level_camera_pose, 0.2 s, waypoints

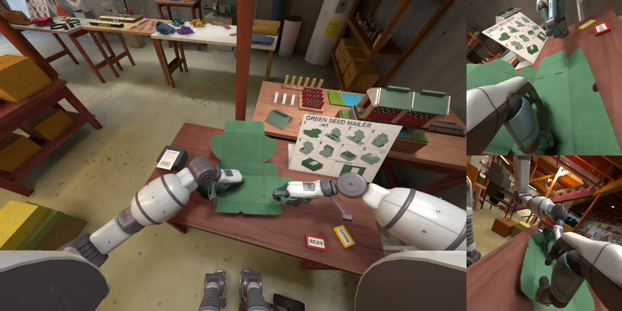R 210 652 235, -34 94 2, -91 -33 23, 16, tips 24 33 134, 26 84 135, 9 55 93. L -4 727 327, -1 100 0, -91 -1 -42, 16, tips 24 -33 133, 26 -84 135, 9 -54 93. Base. Head 0 54. Camera 744, 0 81 59, 100 0 0
R552663309466594502409467523016t500500500i500500500m500500500 L499682332499600500409499458016t500500500i500500500m500500500 B500500500 E500500

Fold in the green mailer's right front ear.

R556670303455589502415456529016t500499500 L499686332500600500409500458015i500501500m500500499 E497501
